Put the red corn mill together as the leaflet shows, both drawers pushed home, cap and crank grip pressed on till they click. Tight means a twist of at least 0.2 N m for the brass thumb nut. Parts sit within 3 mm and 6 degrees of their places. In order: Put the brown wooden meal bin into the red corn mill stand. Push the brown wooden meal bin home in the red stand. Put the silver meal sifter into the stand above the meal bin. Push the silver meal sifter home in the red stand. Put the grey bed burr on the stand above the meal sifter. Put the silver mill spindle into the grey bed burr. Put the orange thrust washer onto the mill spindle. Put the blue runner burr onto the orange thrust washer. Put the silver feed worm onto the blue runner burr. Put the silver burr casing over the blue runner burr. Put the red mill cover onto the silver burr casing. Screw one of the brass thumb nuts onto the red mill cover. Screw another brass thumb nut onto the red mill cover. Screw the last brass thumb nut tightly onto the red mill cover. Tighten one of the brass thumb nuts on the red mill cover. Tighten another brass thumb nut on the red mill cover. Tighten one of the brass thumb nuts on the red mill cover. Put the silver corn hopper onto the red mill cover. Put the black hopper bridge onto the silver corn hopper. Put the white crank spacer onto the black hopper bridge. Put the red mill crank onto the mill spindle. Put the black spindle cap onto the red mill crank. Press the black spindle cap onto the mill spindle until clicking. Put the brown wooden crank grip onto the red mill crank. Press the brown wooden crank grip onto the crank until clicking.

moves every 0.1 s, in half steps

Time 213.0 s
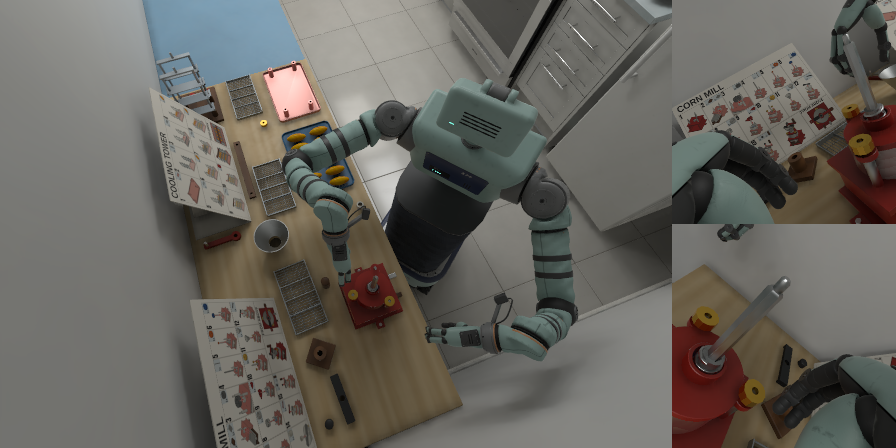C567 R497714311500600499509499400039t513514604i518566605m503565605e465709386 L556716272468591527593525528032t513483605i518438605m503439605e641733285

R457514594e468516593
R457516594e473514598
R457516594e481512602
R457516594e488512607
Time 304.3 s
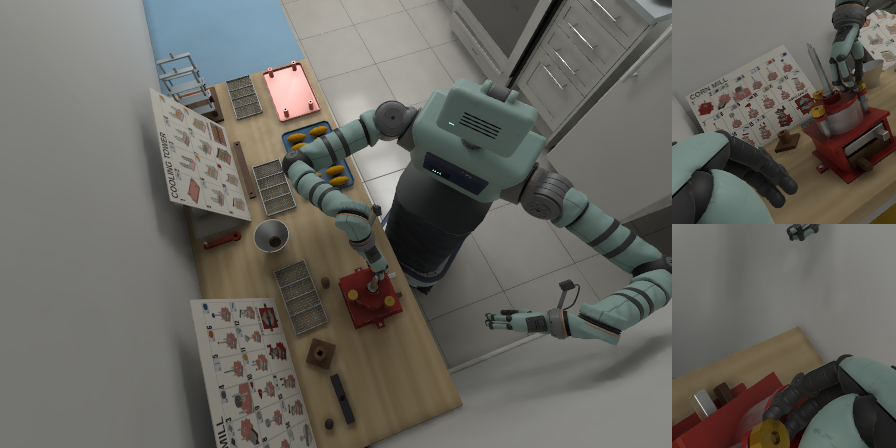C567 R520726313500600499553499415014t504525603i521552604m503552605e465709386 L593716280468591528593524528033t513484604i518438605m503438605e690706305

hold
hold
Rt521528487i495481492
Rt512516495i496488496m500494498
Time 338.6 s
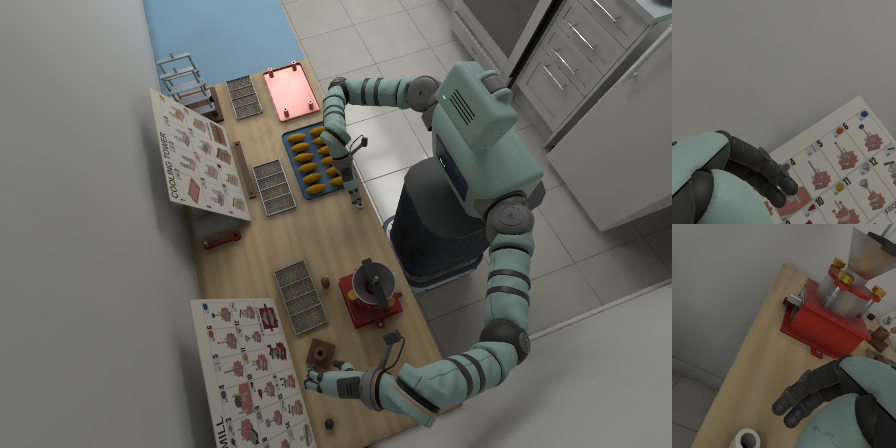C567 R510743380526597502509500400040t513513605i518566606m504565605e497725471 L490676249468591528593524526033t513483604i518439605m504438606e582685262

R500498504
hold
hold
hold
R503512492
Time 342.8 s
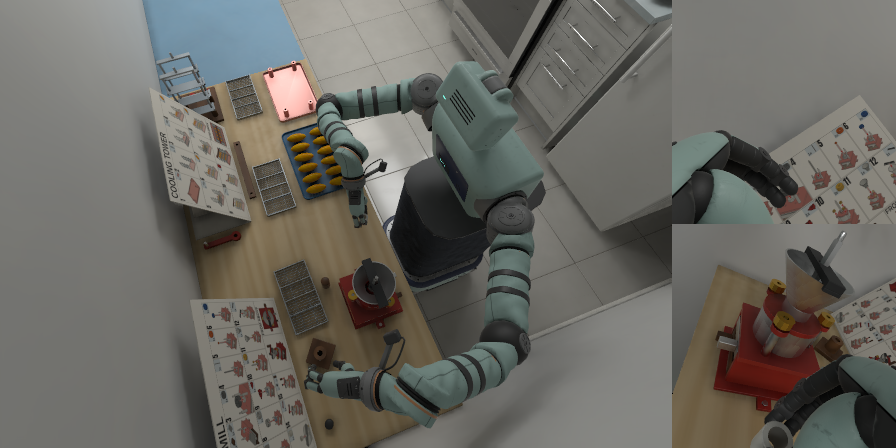C567 R514724348526597496480501402017t513523605i518552606m503553605e489713441 L490676249468591528593524527033t513483604i518439605m504438606e582685262

R505426434498522502500e498436429
R505426434498522502500e506434432
R507426436498522500500e511436433
R507426436498522500500e518436432
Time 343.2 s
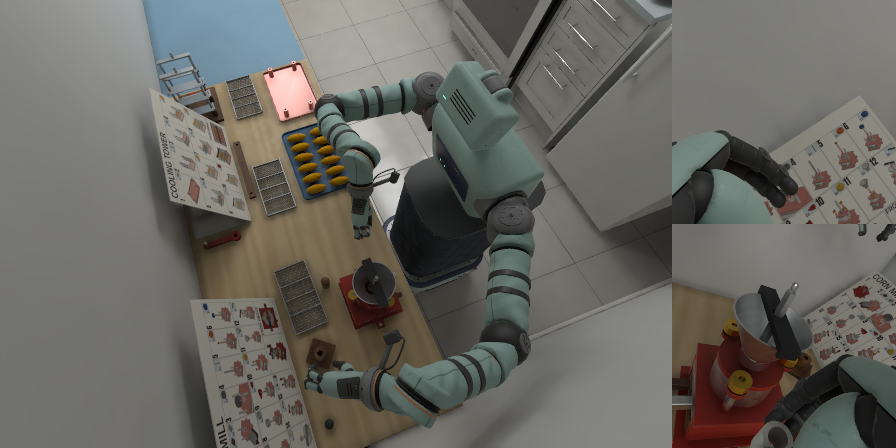C567 R515708333524597492464501407017t513523605i518552606m503553605e490697425 L490676249468591528593524527033t513483604i518439605m504438606e582685262

R505426434498522502500e524436432
R503428434498522502500e529438435
R503434434498522500500e538440432
R506444432498522500500e544450430
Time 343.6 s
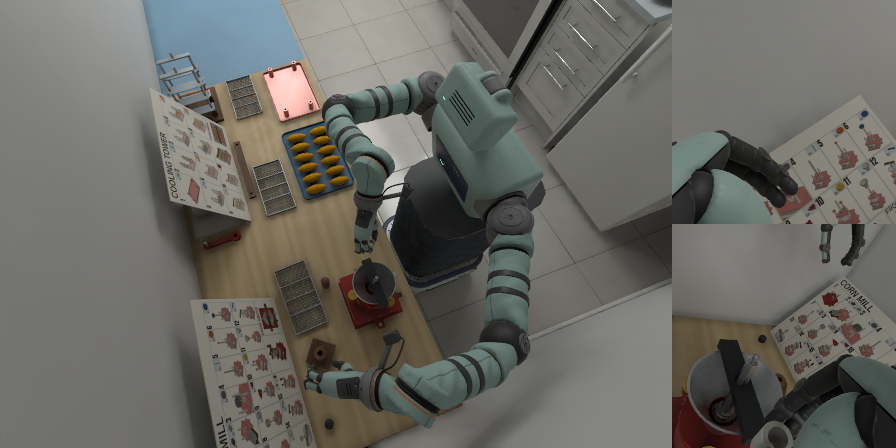C567 R516694317523597488449501414017t513523605i518552606m503553605e496682410 L490676249468591528593524527033t513483604i518439605m504438606e582685262

R506460432498520502500
R506480432498518502500
R503492440498516502500
R501498456498512502500t499509498
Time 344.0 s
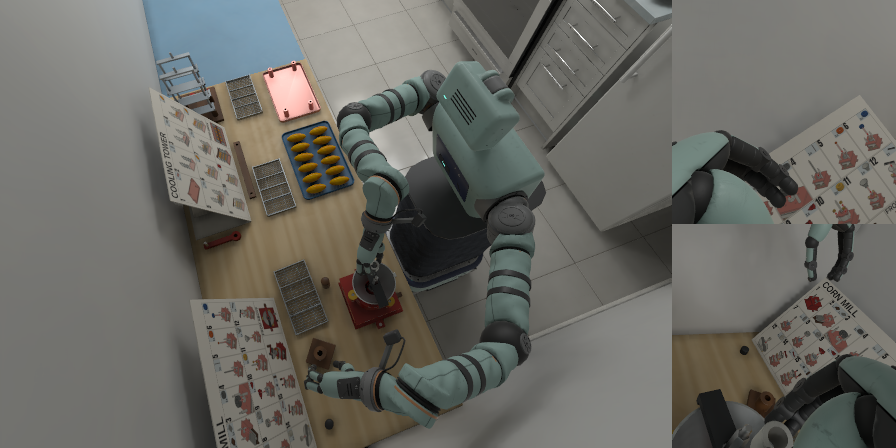C567 R517690302520597485438501422017t513523605i518552606m503553605e507675397 L490676249468591528593524527033t513483604i518439605m504438606e582685262

R501500474498506500500
R501498492
hold
hold
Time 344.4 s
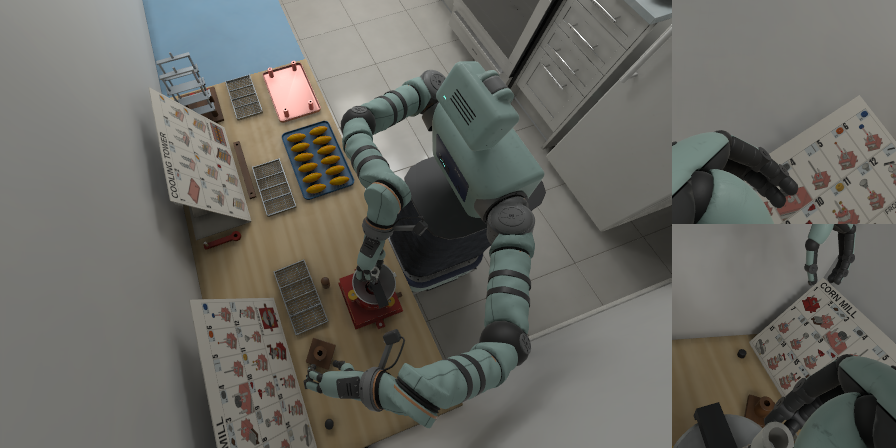C567 R517690300520597484437500423017t512523605i518552606m503553605e509675394 L490676249468591528593524526033t513483604i518439605m504438606e582685262

hold
hold
R506504497500502504500
R511510493501502506500
R511510495502500504500t502509498
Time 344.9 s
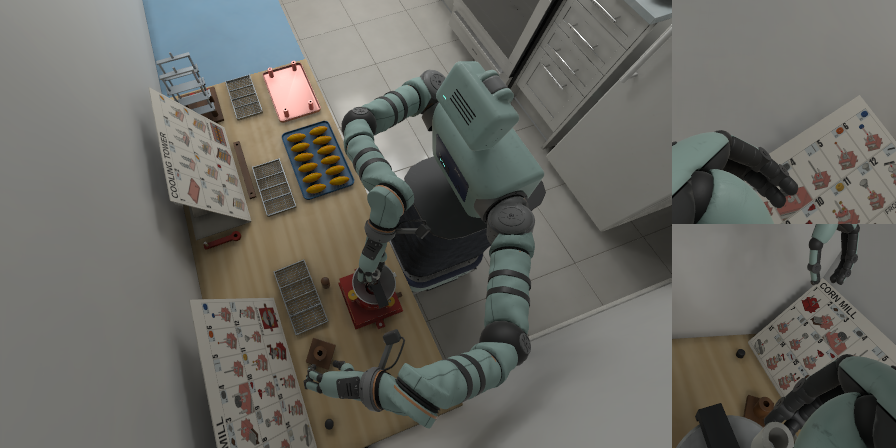C567 R517692299518597484436499423017t512523605i518552606m503553605e510675393 L490676249468591528593524527033t513483604i518439605m504438606e582685262

R506512499
R504518502
R502524504
R502526504
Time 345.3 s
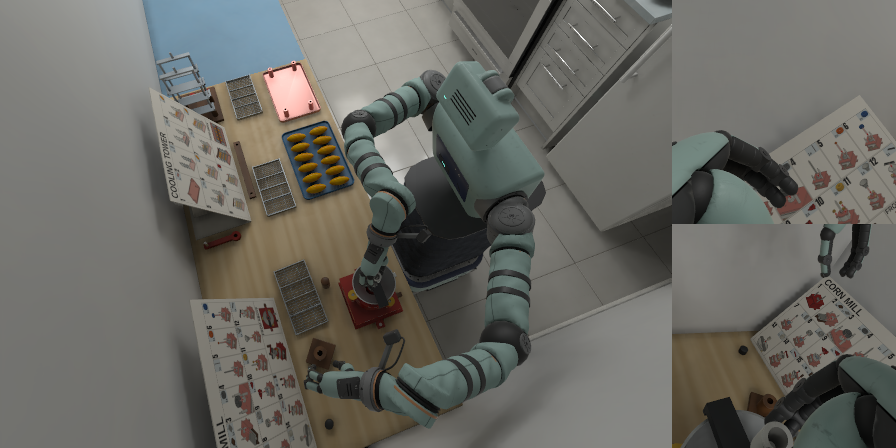C567 R518696298517597485436499423017t513523605i518552606m503553605e509678393 L490676249468591528593524526033t513483604i518439605m504438606e582685262

R502528504
R502530504
R502528504
R502516504
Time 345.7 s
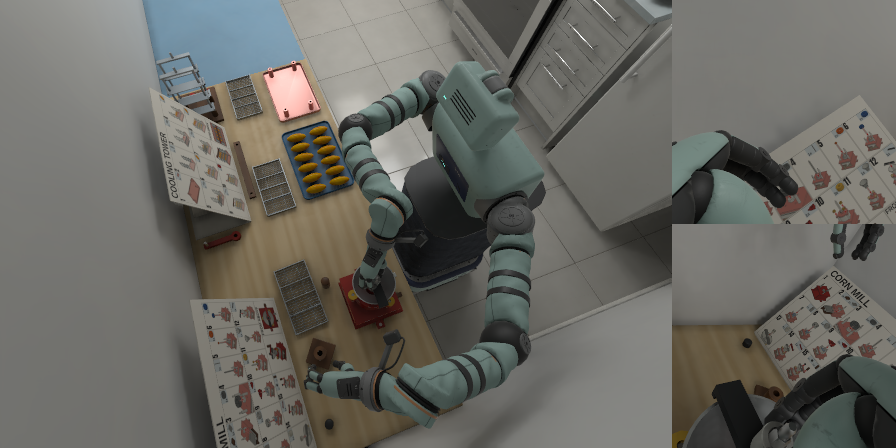C567 R518703298517597485436499423017t513523605i518552606m503553605e508682393 L490676249468591528593524526033t513483604i518439605m504438606e582685262

hold
hold
Rt500507498i500496498m500498499
Rt500502500i500499500m500499500
Rt500499500i500501500m500501500
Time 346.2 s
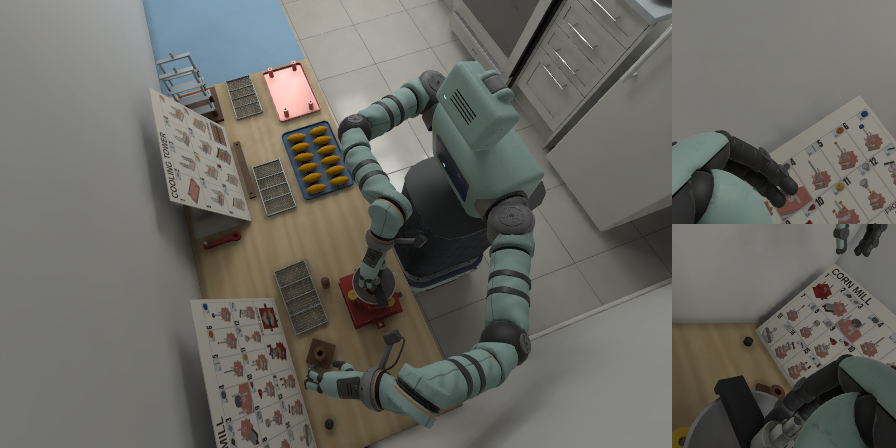C567 R518704298517597485436499423018t513523605i518552606m503554606e507682393 L490676249468591528593524527033t513483604i518439605m504438606e582685262

R502494502t500499500i500501500
R502476502t500498500i500502500m500502500
R502458504t500498500i500503500m500503500
R502458504t500495500i500507500m500506500
